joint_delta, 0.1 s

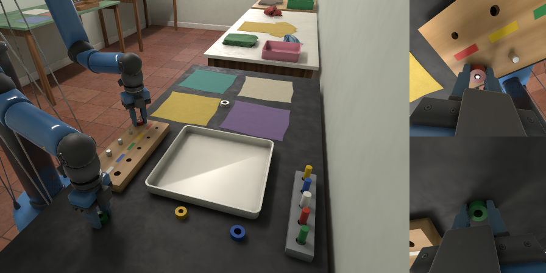R joints 15 31 55 0 -87 -15, 595 -354 13, 0 1 -100, 0 -100 -1, 34. L joints -22 14 88 0 -102 -18, 489 53 47, 0 0 -100, -64 -77 0, 29. Torso joints 721. Base. Camera 992 -705 594, -25 78 -58, 95 31 0

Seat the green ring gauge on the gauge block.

R500500499500501500497 L500500495500505500496
